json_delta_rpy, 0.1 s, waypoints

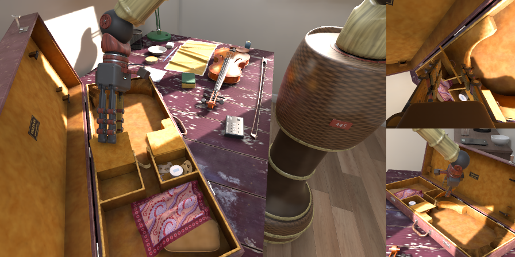R 517 -644 125, 59 16 -79, -79 -9 -60, 45. Camera 836 -340 525, -71 -18 -68, -30 95 6

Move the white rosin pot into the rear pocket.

{"arm": {"position": {"x": -14.4, "y": -12.1, "z": -19.4}, "rotation": {"roll": 1.1, "pitch": 1.5, "yaw": -3.0}}}
